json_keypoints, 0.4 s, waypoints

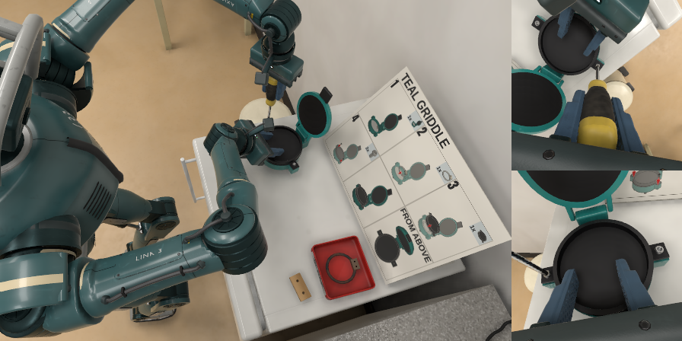R 519 96 909, 69 21 -69, 29 -96 0, 45. L 524 166 1046, 1 0 -100, -64 77 -1, 29. Base. Camera 328 -354 1743, 14 41 -90, 97 -23 4
{"right": {"points": [436.0, 70.8, 992.2, 509.4, 127.5, 909.3, 528.5, 65.1, 909.3]}, "left": {"points": [522.8, 166.4, 1166.0, 508.3, 184.9, 1045.8, 539.6, 147.4, 1046.2]}, "base": [0.0, 0.0, 0.000]}

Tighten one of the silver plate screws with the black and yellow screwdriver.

{"right": {"points": [437.2, 70.7, 984.1, 508.9, 127.3, 899.7, 528.0, 64.8, 899.3]}, "left": {"points": [525.8, 161.6, 1161.0, 528.6, 171.3, 1041.0, 523.0, 151.7, 1041.0]}, "base": [0.3, 0.5, 0.000]}
